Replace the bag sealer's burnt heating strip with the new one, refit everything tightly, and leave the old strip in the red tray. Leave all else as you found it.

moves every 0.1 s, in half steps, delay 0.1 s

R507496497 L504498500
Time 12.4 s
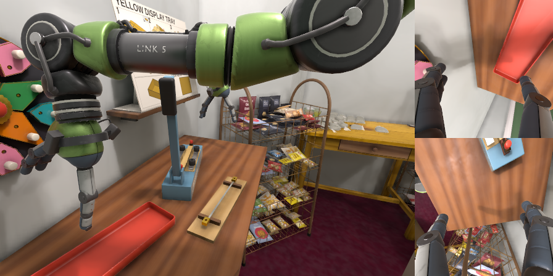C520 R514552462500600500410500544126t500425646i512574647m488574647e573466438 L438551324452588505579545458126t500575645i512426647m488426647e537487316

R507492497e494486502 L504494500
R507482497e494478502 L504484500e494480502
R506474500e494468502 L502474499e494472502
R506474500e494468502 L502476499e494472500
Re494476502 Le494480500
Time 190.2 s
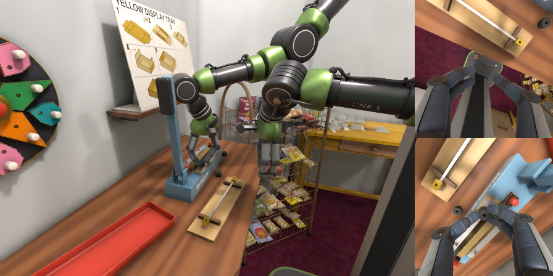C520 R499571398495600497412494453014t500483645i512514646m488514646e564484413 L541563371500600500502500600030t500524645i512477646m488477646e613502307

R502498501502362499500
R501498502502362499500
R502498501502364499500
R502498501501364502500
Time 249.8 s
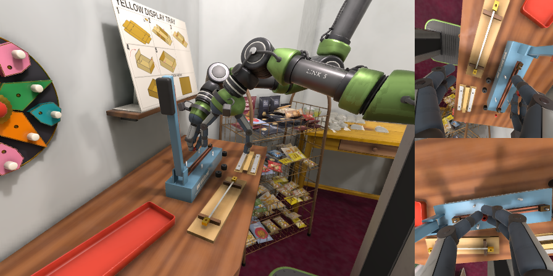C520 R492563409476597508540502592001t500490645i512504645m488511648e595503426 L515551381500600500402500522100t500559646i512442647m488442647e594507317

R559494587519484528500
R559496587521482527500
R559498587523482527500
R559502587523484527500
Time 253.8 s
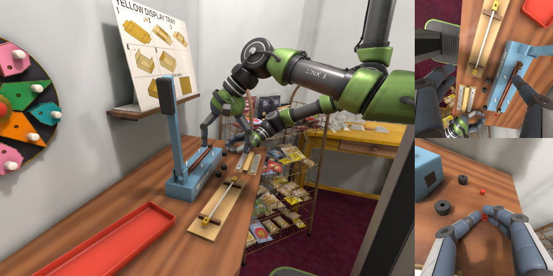C520 R528588467416544532515462591007t500487645i512507645m488514648e632507422 L515551381500600500402500522100t500559646i512442647m488442647e594507317

Rt500492500i500508501m500503499
Rt500493500i500505501
Rt500493501i500503501m500499500
hold
R503500497
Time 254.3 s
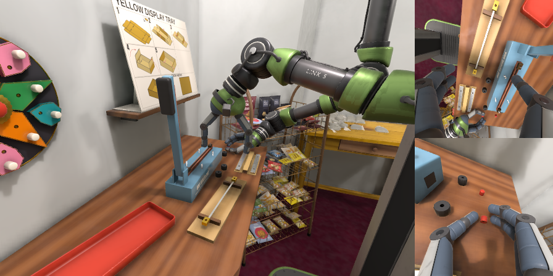C520 R528588468416544532516462591019t500481644i512517646m488518647e632507422 L515551381500600500402500522100t500559646i512442647m488442647e594507317

hold
R503500497t500495502
R501498498498498492500
R499496498491498478500
R498494499486498467500t500496502
R496494499484500459500
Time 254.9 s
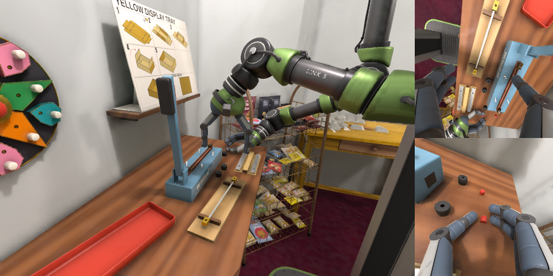C520 R528588467418548531513463592021t500479645i512517646m488517647e633507422 L515551381500600500402500522100t500559646i512442647m488442647e594507317

R494494502484500455500t500497501
R494494502484500455500t500498501
R494494502484500455500
R495494504483502455500t500499501
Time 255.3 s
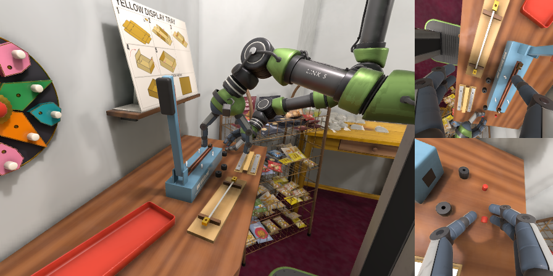C520 R527587467432569525505470595022t500479646i512517646m488517647e630507424 L515551381500600500402500522100t500559646i512442647m488442647e594507317

R495496504483500455500
R495496504483500457500
R494496502485500456500t500501499
R494498502485500456500
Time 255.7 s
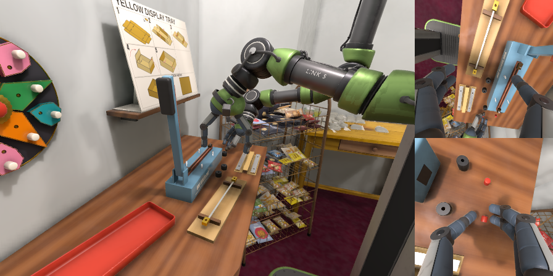C520 R527587468453587517498480598022t500478647i512517646m488517647e621507430 L515551381500600500402500522100t500559646i512442647m488442647e594507317

R492498502484500455500t500502499
R493498504483500455500t500502499
R492498502483500455500
R492498502483500457500
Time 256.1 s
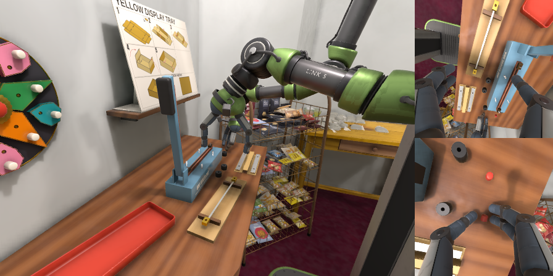C520 R526587468478597509494490599020t500480646i512517646m488517647e608505438 L515551381500600500402500522100t500559646i512442647m488442647e594507317

R494498502487500464500t500501500
R498496501491500478500
hold
hold
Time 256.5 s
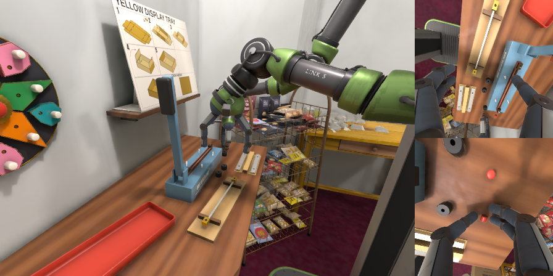C520 R525587469499600501493499600019t500481645i512517646m488517647e595501445 L515551381500600500402500522100t500559646i512442647m488442647e594507317

hold
hold
R500500500500498500500
R502502499500492500500
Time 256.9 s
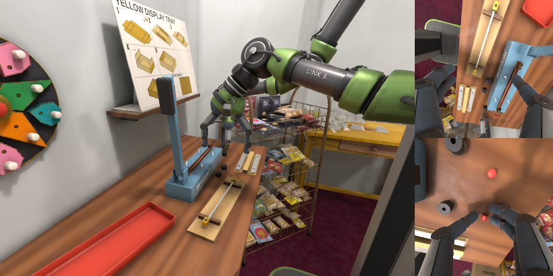C520 R526587468500600500493500600019t500481645i512517646m488517647e594501446 L515551381500600500402500522100t500559646i512442647m488442647e594507317

R504504499500484500500
R506506498
R506506498
R504506499501496502500
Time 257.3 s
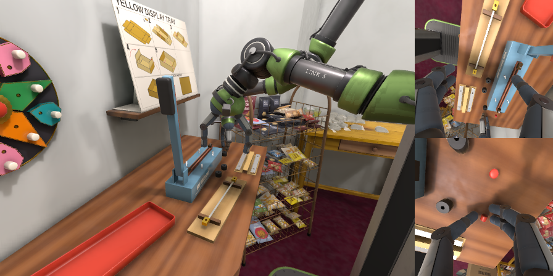C520 R526588468500600500487501599019t500481645i512517646m488517647e593500446 L515551381500600500402500522100t500559646i512442647m488442647e594507317

R502506499
R502498499500500500500
hold
hold
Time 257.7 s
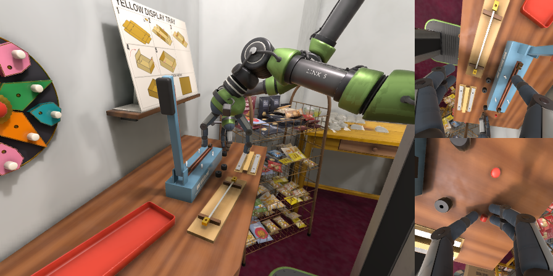C520 R526589468500600500485500599019t500481645i512517646m488517647e593500446 L515551381500600500402500522100t500559646i512442647m488442647e594507317

hold
Rm500501500
hold
Rt500501500i500499500m500499500
Rt500505500i500495500m500495500
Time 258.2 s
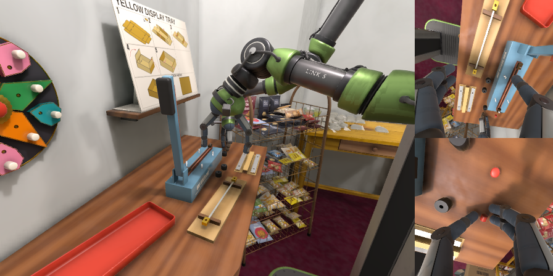C520 R526589468500600500486501599019t500481645i512517646m488518647e593500446 L515551381500600500402500522100t500559646i512442647m488442647e594507317

hold
Rt500505500i500495500m500495500
Rt500505500i500495500m500495500
Rt500505500i500495500m500495500
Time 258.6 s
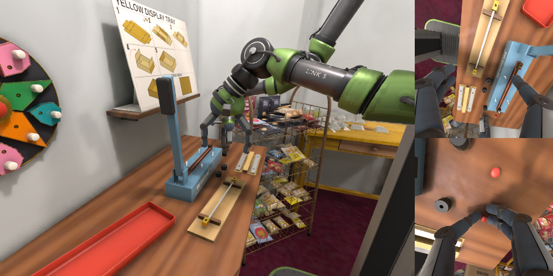C520 R526589468500600500486501599009t500486645i512512646m488513647e593500446 L515551381500600500402500522100t500559646i512442647m488442647e594507317

Rt500500501i500495500m500498500
Rt500499500i500495500m500500499
Rt500502499i500499500m500498499
Rt500506498i500499499m500495499
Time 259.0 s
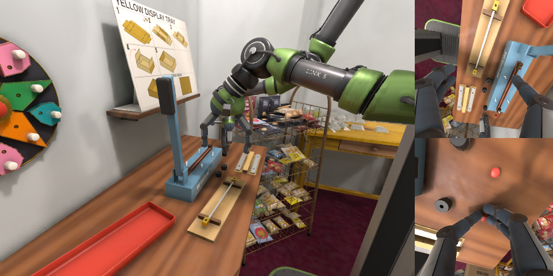C520 R526588468500600500486500599005t500487646i512507647m488512647e593500446 L515551381500600500402500522100t500559646i512442647m488442647e594507317

Rt500509497i500497498m500493498
hold
Rm500492497
Rt500505498
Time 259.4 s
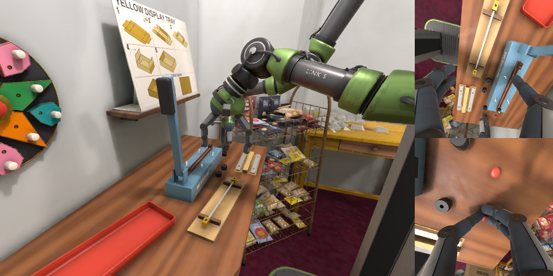C520 R526588468500600500486500599001t500491645i512504645m488512647e593500446 L515551381500600500402500522100t500559646i512442647m488442647e594507317

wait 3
R502498499
R502494499
R502492499
R501488498
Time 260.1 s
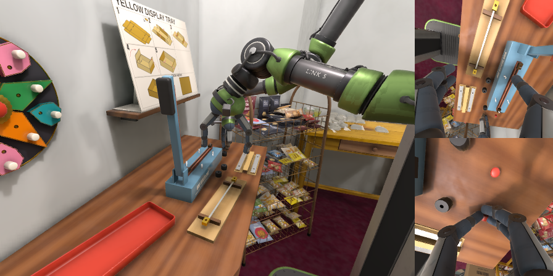C520 R526588468500600500486500599000t500491645i512504645m488512647e593500446 L515551381500600500402500522100t500559646i512442647m488442647e594507317

R501490498
hold
hold
hold
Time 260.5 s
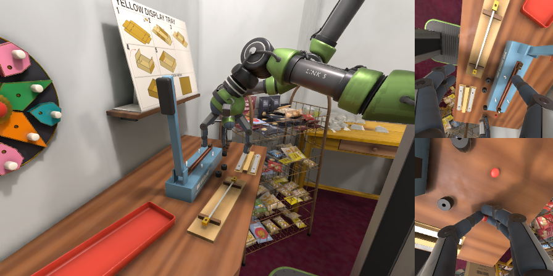C520 R526587468500600500486500599000t500491645i512504645m488512647e594501446 L515551381500600500402500522100t500559646i512442647m488442647e594507317

R506500498505500515500
R510498497509502531500
R513498494513502542500
R511496495516504545500
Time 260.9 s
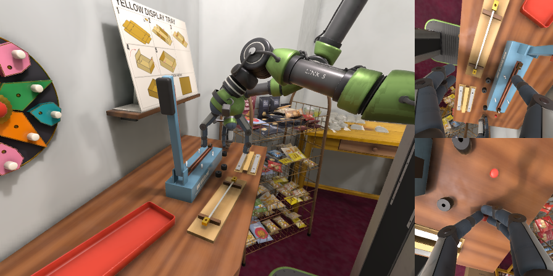C520 R526587468490599502486496599000t500491645i512504645m488512647e598502443 L515551381500600500402500522100t500559646i512442647m488442647e594507317

R509498495516504545500
R508500498516504545500
R508500498515502544500
R508500498515502544500
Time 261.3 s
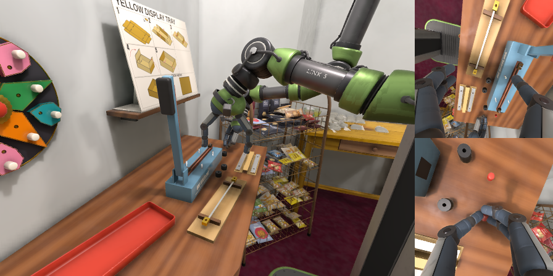C520 R527587468464593512491484598000t500491645i512504645m488512647e613506435 L515551381500600500402500522100t500559646i512442647m488442647e594507317

R507500496516502545500
R509500495516504545500
R510502497516504545500
R510502497516504545500
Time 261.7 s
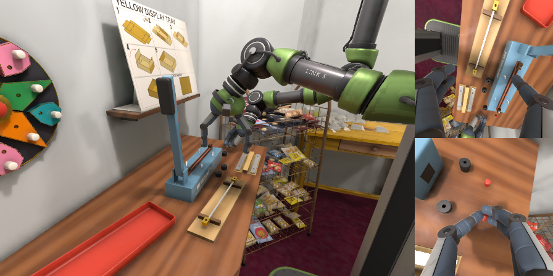C520 R527587468442579520498474597000t500491645i512504645m488512647e625507428 L515551381500600500402500522100t500559646i512442647m488442647e594507317

R508504498516504545500
R507504496516504545500
R507504496517504545500
R510504497516504541500
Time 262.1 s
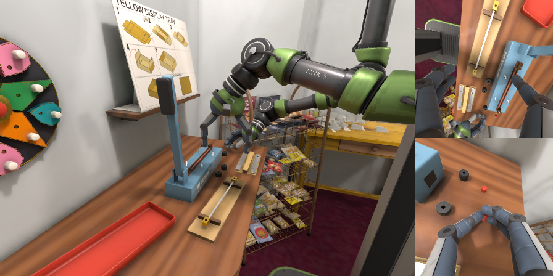C520 R528587467424559528508466594000t500491645i512504645m488512647e631507423 L515551381500600500402500522100t500559646i512442647m488442647e594507317

R506502500513502530500
hold
R502498499
Rt500504498m500491496
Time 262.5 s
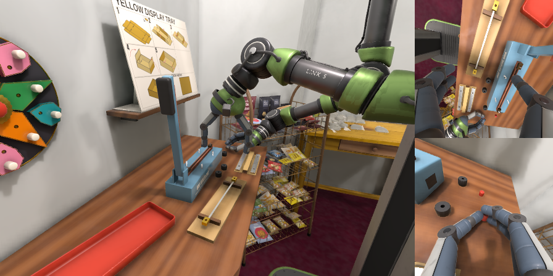C520 R528587468416544532515462591000t500491645i512504645m488512647e633507421 L515551381500600500402500522100t500559646i512442647m488442647e594507317

hold
hold
R501500498
R501504498
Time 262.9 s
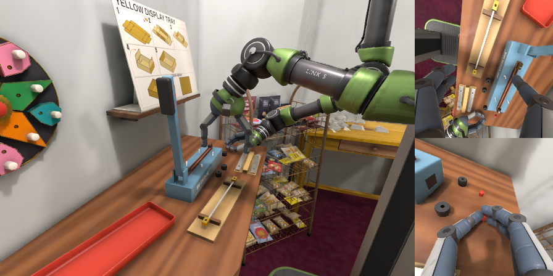C520 R528587468416544532515462591000t500490645i512504645m488511647e633507421 L515551381500600500402500522100t500559646i512442647m488442647e594507317

R501506498
R502508499t500504499i500501500m500494498
R502508499t500502500i500502501m500496499
R502508499
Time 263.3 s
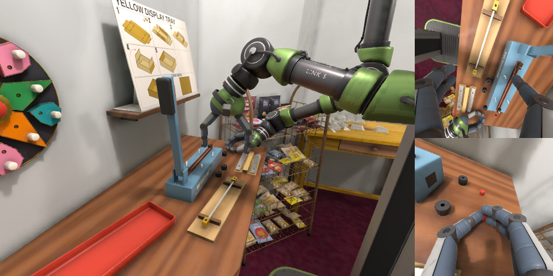C520 R528588467416544532515462591000t500490645i512504645m488510646e633507421 L515551381500600500402500522100t500559646i512442647m488442647e594507317

R502506499
R502498499
hold
hold
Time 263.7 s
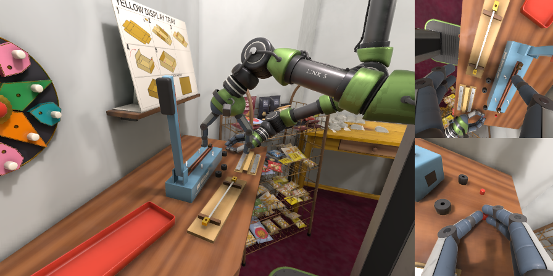C520 R529588467416544532515462591001t500490646i512505646m488510647e632507422 L515551381500600500402500522100t500559646i512442647m488442647e594507317

hold
hold
hold
Rt500502499m500497499
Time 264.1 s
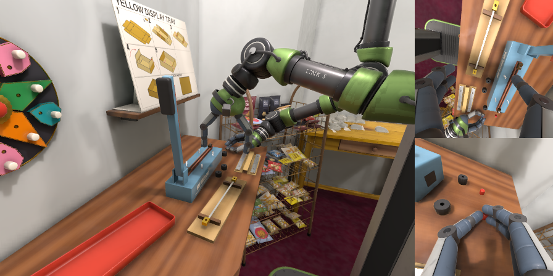C520 R528588468416544532515462591001t500490646i512505646m488510647e632507422 L515551381500600500402500522100t500559646i512442647m488442647e594507317

Rt500501500m500499500
Rt500499500i500501500m500501500
Rt500497500i500503500m500503500
Rt500496500i500504500m500504500
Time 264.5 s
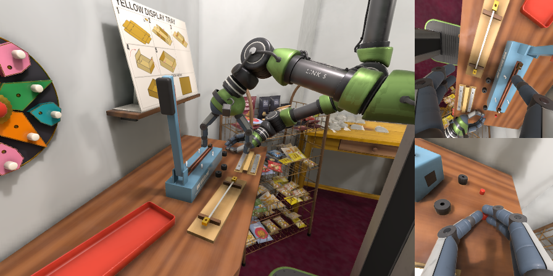C520 R528588467416544532515462591002t500489646i512506646m488511647e632507422 L515551381500600500402500522100t500559646i512442647m488442647e594507317

Rt500494500i500507501m500505500
Rt500487500i500515501m500513500
Rt500481500i500518501m500514500
Rt500480499i500515500
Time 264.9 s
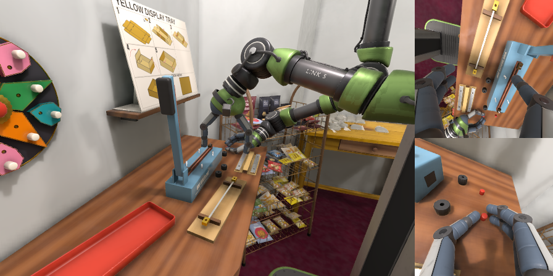C520 R528588468416544532515462591018t500483645i512516646m488519647e632507422 L515551381500600500402500522100t500559646i512442647m488442647e594507317

Rt500482500
Rt500484501
Rt500485501
Rt500486502
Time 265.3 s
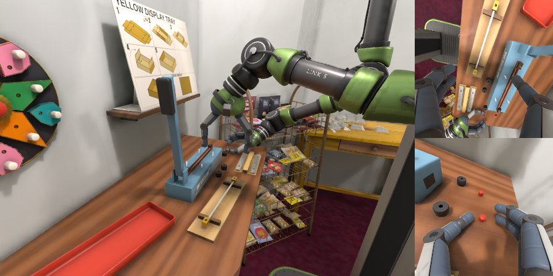C520 R528587468416543532515462591038t500473643i512527646m488528647e632507422 L515551381500600500402500522100t500559646i512442647m488442647e594507317

Rt500486502
R504506493
R506500492t500487503
R508494491498500494500t500487503
R508484491492500481500
R507474494488500468500
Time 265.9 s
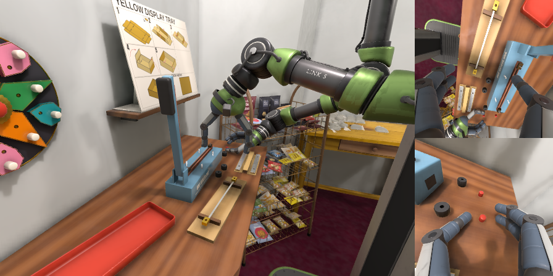C520 R529587468416544532515462591043t500468645i512528646m488528647e633507421 L515551381500600500402500522100t500559646i512442647m488442647e594507317

R503470497486500458500t500495501
R500468500485500456500t500507500
R499474502484500455500t500511499
R497476503484500455500
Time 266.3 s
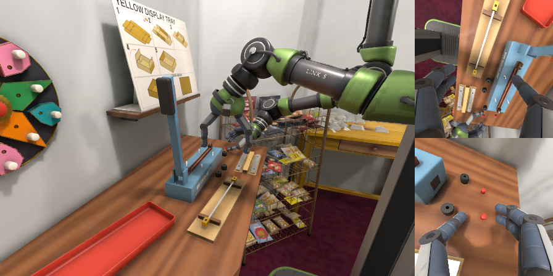C520 R529583467427563528508467594050t500460647i512528646m488528647e634507421 L515551381500600500402500522100t500559646i512442647m488442647e594507317

R495478504483500455500t500506499
R495480504483500457500
R494482502483500457500
R496482501483500457500
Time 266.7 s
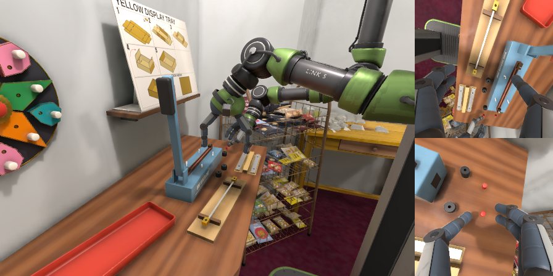C520 R529580467446582520500476597040t500470646i512528646m488528647e628507426 L515551381500600500402500522100t500559646i512442647m488442647e594507317

R496482501483500455500
R496484501484500455500
R494484502484500455500
R494484502483500455500
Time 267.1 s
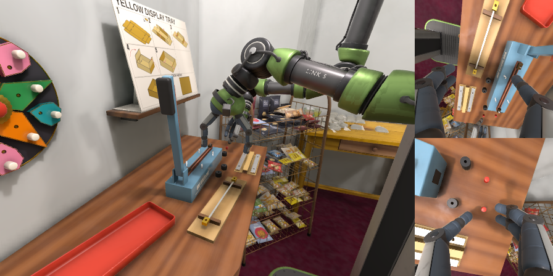C520 R528577467469594512495486599040t500471646i512528646m488528647e617507433 L515551381500600500402500522100t500559646i512442647m488442647e594507317

R494484502483500457500
R494486502484500461500
R498490501490500474500
hold
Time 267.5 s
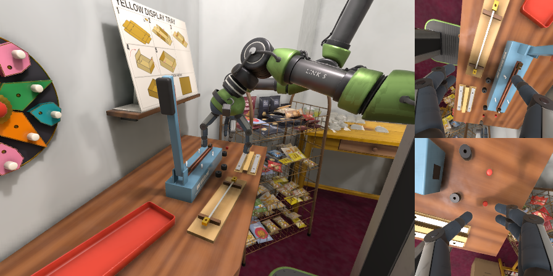C520 R528575468494600502493497600040t500471646i512528646m488528647e603504441 L515551381500600500402500522100t500559646i512442647m488442647e594507317

hold
hold
hold
hold
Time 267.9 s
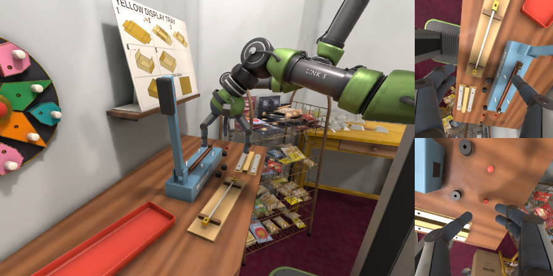C520 R528575468500600500493500600040t500471646i512528646m488528647e600503442 L515551381500600500402500522100t500559646i512442647m488442647e594507317

Rt500496501i500504501m500504501
Rt500484504i500517504m500516503
Rt500467503i500528503m500533502
Rt500461499i500539500m500536500
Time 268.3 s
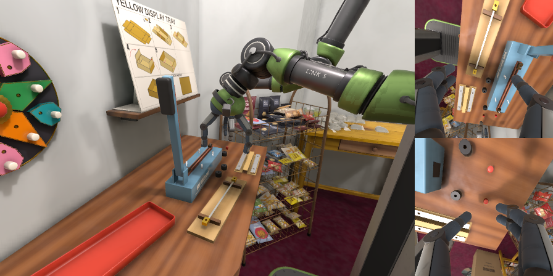C520 R528575468500600500493500600049t500466647i512532648m488532648e600503442 L515551381500600500402500522100t500559646i512442647m488442647e594507317

Rt500470497i500529498m500532497
Rt500483496i500521496
Ri500509497
Rt500497499
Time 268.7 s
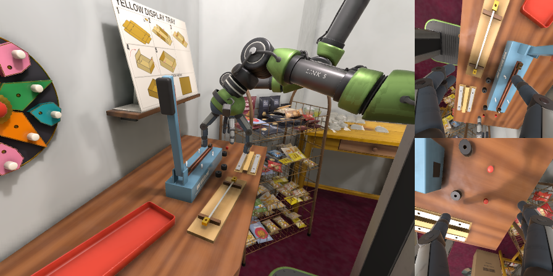C520 R528575468500600500493500600126t500428647i512570648m488571648e600503442 L515551381500600500402500522100t500559646i512442647m488442647e594507317

Rm500501499
Lt500501500i500499500m500499500
Lt500506501i500494501m500495501
Lt500511500i500489500m500489500
Lt500513500i500487500m500487500
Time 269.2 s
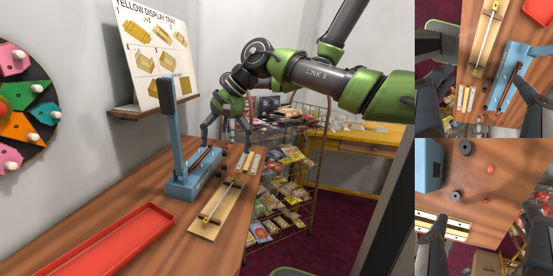C520 R528575468500600500493500600126t500425646i512574646m488574647e600503442 L515551381500600500402500522107t500563646i512438647m488438647e594507317

Lt500510499i500490499m500490499
hold
Lm500498500
hold
Rt500502500i500498500m500498500 Lt500499500i500502500m500502500
Rt500510500i500490500m500490500 L501500502t500494500i500505500m500505500
